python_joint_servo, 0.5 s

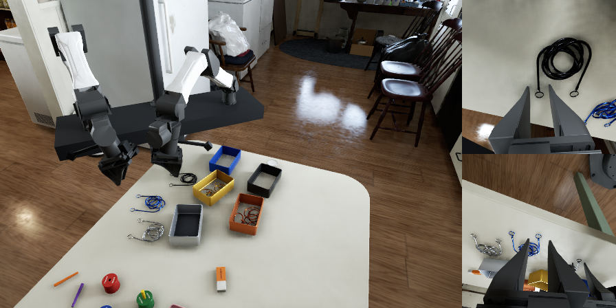R joints 7 20 108 35 75 -51, 443 -240 64, 25 30 -92, -86 50 -8, 28. L joints 45 56 57 58 78 -56, 413 -53 13, -5 -24 -97, 98 -21 0, 28. Camera 1220 -210 679, -74 33 -59, 40 92 2
right.servo_j([0.126, 0.343, 1.879, 0.617, 1.306, -0.892])
right.gripper.move(0.028)
left.servo_j([0.788, 0.983, 1.003, 1.014, 1.367, -0.977])
left.gripper.move(0.028)

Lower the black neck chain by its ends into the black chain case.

left.servo_j([0.789, 0.983, 1.002, 1.021, 1.364, -0.977])
left.gripper.move(0.000)
